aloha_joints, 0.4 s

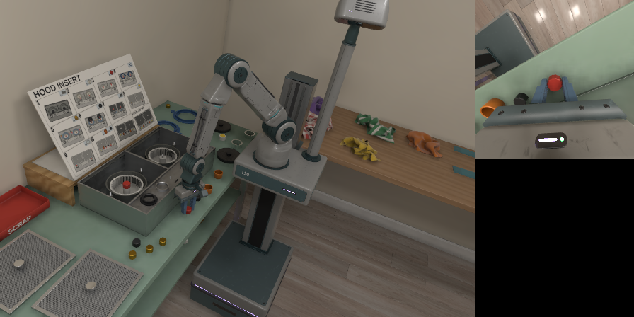R joints 35 41 7 123 -16 16 -83, 418 -195 854, 0 0 -100, 93 -37 0, 29. Torso joints 591. Base. Camera 1362 277 1834, -79 -26 -56, -41 90 16
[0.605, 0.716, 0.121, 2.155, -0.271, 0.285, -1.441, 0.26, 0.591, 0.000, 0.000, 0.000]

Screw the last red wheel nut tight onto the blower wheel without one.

[0.623, 0.665, 0.142, 2.164, -0.264, 0.328, -1.449, 0.00, 0.591, 0.000, 0.000, 0.000]
